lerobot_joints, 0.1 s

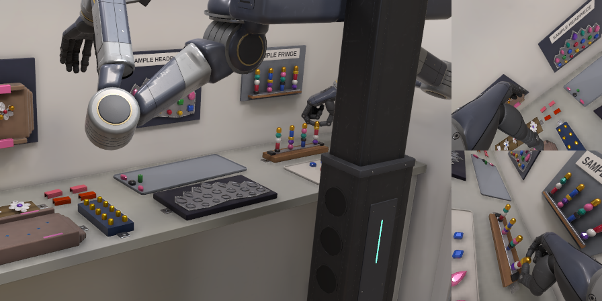R joints 85 66 -90 77 102 -63 -63, 460 -403 900, 3 3 -100, 69 72 4, 3, tips 18 33 105, 19 59 107, 7 43 71, -10 40 63, -21 39 57. L joints 91 69 -43 116 79 -104 10, 354 400 1149, 0 0 -100, -100 0 0, 96, tips 15 12 123, 21 -106 124, 4 -106 125, -13 -107 122, -28 -104 102. Torso joints 624. Base. Camera -941 947 1434, 77 -55 -31, -57 -82 6
{"right_j1.pos": 84.6, "right_j2.pos": 66.3, "right_j3.pos": -90.3, "right_j4.pos": 76.7, "right_j5.pos": 101.8, "right_j6.pos": -63.1, "right_j7.pos": -63.4, "right_grip.pos": 3, "right_thumb_x.pos": 18.0, "right_thumb_y.pos": 33.1, "right_thumb_z.pos": 105.2, "right_index_x.pos": 18.5, "right_index_y.pos": 59.4, "right_index_z.pos": 107.0, "right_middle_x.pos": 6.7, "right_middle_y.pos": 43.2, "right_middle_z.pos": 70.8, "right_ring_x.pos": -9.6, "right_ring_y.pos": 39.9, "right_ring_z.pos": 63.1, "right_little_x.pos": -21.2, "right_little_y.pos": 39.2, "right_little_z.pos": 56.7, "left_j1.pos": 91.2, "left_j2.pos": 69.4, "left_j3.pos": -42.8, "left_j4.pos": 116.1, "left_j5.pos": 79.5, "left_j6.pos": -104.4, "left_j7.pos": 10.0, "left_grip.pos": 100, "left_thumb_x.pos": 15.0, "left_thumb_y.pos": 12.0, "left_thumb_z.pos": 123.1, "left_index_x.pos": 21.1, "left_index_y.pos": -105.6, "left_index_z.pos": 124.2, "left_middle_x.pos": 4.0, "left_middle_y.pos": -106.2, "left_middle_z.pos": 125.3, "left_ring_x.pos": -12.6, "left_ring_y.pos": -106.9, "left_ring_z.pos": 121.5, "left_little_x.pos": -28.2, "left_little_y.pos": -104.4, "left_little_z.pos": 102.2, "t1.pos": 623.8, "forward.pos": 0.0, "left.pos": 0.0, "turn_left.pos": 0.0}

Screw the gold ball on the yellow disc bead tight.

{"right_j1.pos": 91.1, "right_j2.pos": 66.3, "right_j3.pos": -95.9, "right_j4.pos": 87.9, "right_j5.pos": 88.3, "right_j6.pos": -49.5, "right_j7.pos": -35.3, "right_grip.pos": 0, "right_thumb_x.pos": 18.1, "right_thumb_y.pos": 37.2, "right_thumb_z.pos": 103.6, "right_index_x.pos": 19.6, "right_index_y.pos": 53.3, "right_index_z.pos": 105.1, "right_middle_x.pos": 6.7, "right_middle_y.pos": 43.3, "right_middle_z.pos": 68.4, "right_ring_x.pos": -9.6, "right_ring_y.pos": 40.0, "right_ring_z.pos": 60.8, "right_little_x.pos": -20.2, "right_little_y.pos": 40.2, "right_little_z.pos": 55.1, "left_j1.pos": 91.2, "left_j2.pos": 69.2, "left_j3.pos": -43.1, "left_j4.pos": 116.1, "left_j5.pos": 79.2, "left_j6.pos": -104.2, "left_j7.pos": 9.9, "left_grip.pos": 100, "left_thumb_x.pos": 15.0, "left_thumb_y.pos": 12.0, "left_thumb_z.pos": 123.1, "left_index_x.pos": 21.1, "left_index_y.pos": -105.6, "left_index_z.pos": 124.2, "left_middle_x.pos": 4.0, "left_middle_y.pos": -106.2, "left_middle_z.pos": 125.3, "left_ring_x.pos": -12.6, "left_ring_y.pos": -106.9, "left_ring_z.pos": 121.5, "left_little_x.pos": -28.2, "left_little_y.pos": -104.4, "left_little_z.pos": 102.2, "t1.pos": 625.5, "forward.pos": 0.0, "left.pos": 0.0, "turn_left.pos": 0.0}
